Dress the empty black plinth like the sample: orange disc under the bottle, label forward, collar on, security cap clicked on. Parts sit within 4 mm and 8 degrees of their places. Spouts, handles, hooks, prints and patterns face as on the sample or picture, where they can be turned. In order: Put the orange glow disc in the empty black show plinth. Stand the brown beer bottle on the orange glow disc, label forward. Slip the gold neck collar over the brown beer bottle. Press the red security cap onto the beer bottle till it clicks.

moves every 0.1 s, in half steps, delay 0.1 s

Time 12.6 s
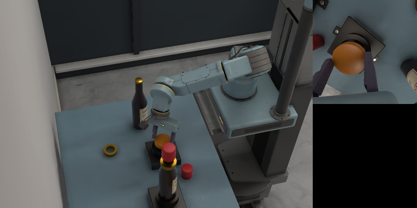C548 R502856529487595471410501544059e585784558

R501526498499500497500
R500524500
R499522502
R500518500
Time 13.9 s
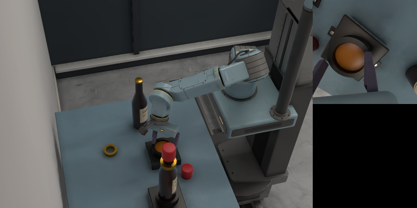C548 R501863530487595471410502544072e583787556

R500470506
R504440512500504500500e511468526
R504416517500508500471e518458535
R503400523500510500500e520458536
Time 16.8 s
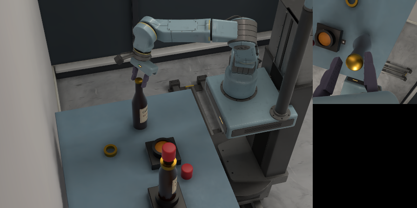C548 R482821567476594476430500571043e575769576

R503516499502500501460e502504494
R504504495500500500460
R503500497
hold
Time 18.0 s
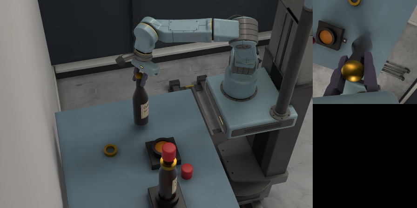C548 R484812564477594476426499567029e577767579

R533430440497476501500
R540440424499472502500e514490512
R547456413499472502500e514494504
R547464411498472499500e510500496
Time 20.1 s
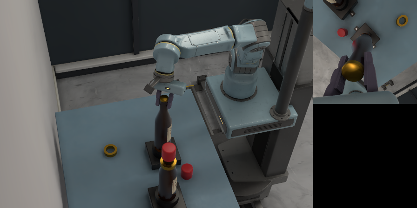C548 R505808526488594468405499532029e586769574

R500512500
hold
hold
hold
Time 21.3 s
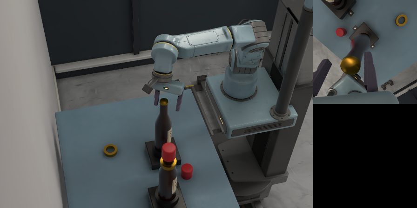C548 R504805528489594468405499532065e584768575

R479436526497500501500
R457452532
R431476541496498500500
R414492547495498502500
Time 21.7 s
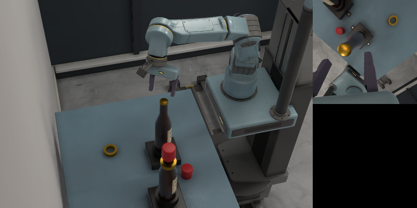C548 R492794536488593465405499531065e575767579

R405506547493500501500
R409518542493498501500
R412538535493498501500e428524511
R418556525492498503500
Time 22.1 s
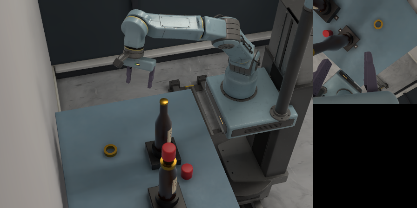C548 R474798544488591461405500530065e558772581

R431572510492498503500
R444584500492498503500
R453594494492500503500
R460596488492500503500e473532480
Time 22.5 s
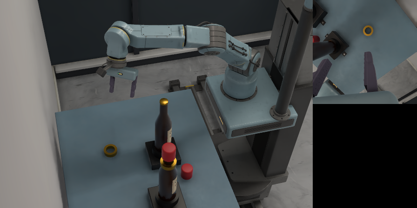C548 R461816545487589456404500529065e549779578

R466598482492498503500e475532481
R473598480492498503500e477536477
R477602477493498501500e478540476
R479600476495498502500e478544474
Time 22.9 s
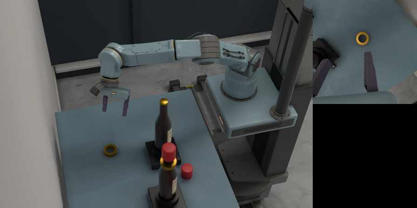C548 R454840540486585450404500528065e543787574

R482600475495498502500e481558462
R485600472493498501500
R488594471495500502500
R490580476495500502500
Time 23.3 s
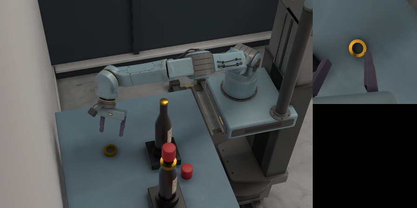C548 R451861534485583447404500527065e539799567

R495560481
R496538490
R500516496
hold
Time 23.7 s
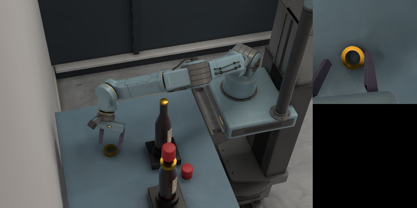C548 R451869532485583446404500527065e537805564

hold
hold
hold
R500514500
R503528499
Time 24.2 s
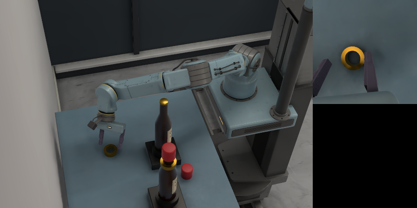C548 R451870532485583446404500527065e537805564

R501534498
R501528498499500502460
R504518500499500502460
R509506499500500500460
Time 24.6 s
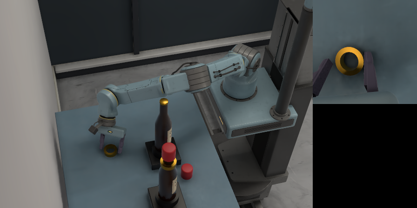C548 R452876532484582445404500527051e537808562

R507500499500500500460
R501498498500500500490
R501498498500500500490
R500500500500500500490
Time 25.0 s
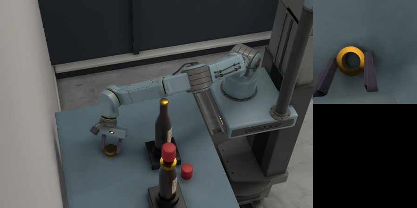C548 R452876531484582445404500527051e538808562

hold
hold
R500484500
R500466500
R502438501e509466515
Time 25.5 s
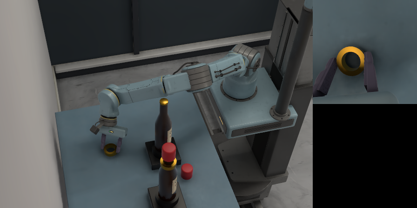C548 R452872531484582445404500527051e538806563

R502412501e511456520
R506396500e515452521
R507392499
R509388499
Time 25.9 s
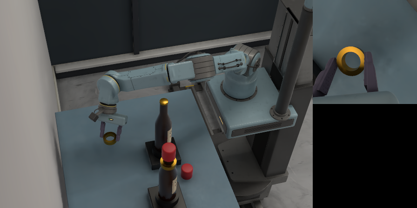C548 R453848531485582445404500527051e541796567

R513388499
R518392499
R522392498
R529392497e522458526
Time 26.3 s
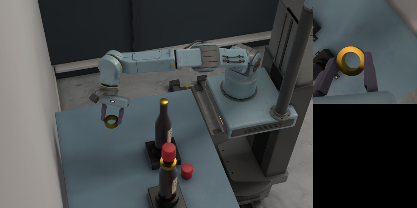C548 R458824531485582445404500527051e545788571

R536394497
R547398496
R557408493
R575420492500502500500
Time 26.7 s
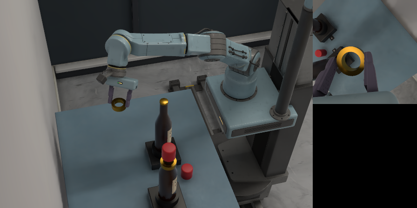C548 R467805530485582445404500527051e553779576

R590436492
R601452492e593448515
R602468490e595450522
R599480491
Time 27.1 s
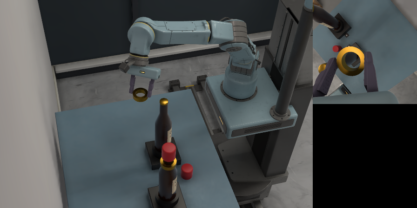C548 R488793528484582445404499527051e573768579

R590492492
R561506495
R531516498
R510514498
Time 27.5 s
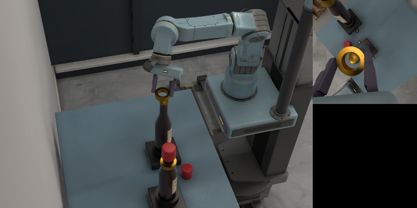C548 R502794527484582446404499528051e586764582

hold
hold
hold
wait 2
R498510499
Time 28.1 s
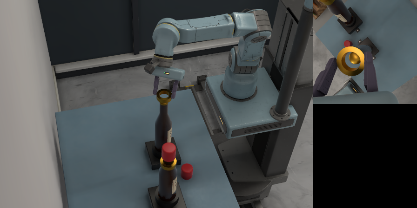C548 R502795527484582446404499527051e587764582

R499522497
R499530497
R501534498
R500546500
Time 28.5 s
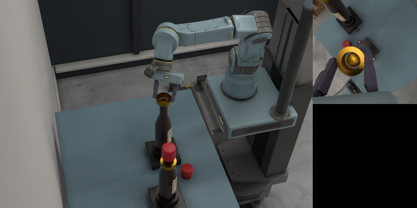C548 R502800527484582446404499527051e587765580

R500558500
R500560500e503504493
R500558500
R499542502
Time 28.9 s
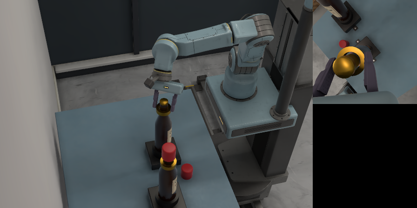C548 R502813527484582446404499528051e588766578

R500526500
R500510500
hold
hold
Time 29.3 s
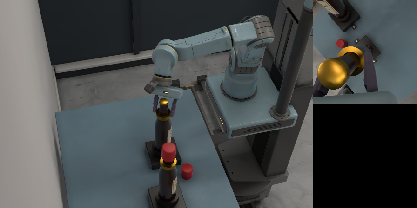C548 R502816527484582446404500527051e588767577

R498502499500500500516
hold
R493500501
R490496504
R492488508
